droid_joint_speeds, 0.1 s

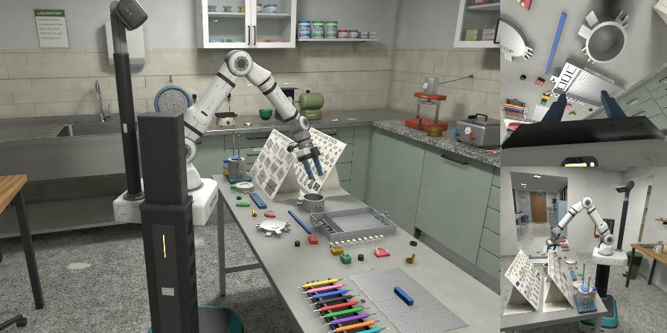R joints 67 31 110 -46 34 -87, 193 -541 190, -29 -36 -89, 83 -55 -5, 66. Torso joints 558. Base. Camera -1371 -449 713, 95 11 -30, 12 -99 0

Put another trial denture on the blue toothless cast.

[0.44, 0.34, -0.32, -0.23, -0.05, 0.16, 0.40, 0.000, 0.000, 0.000, 0.00]
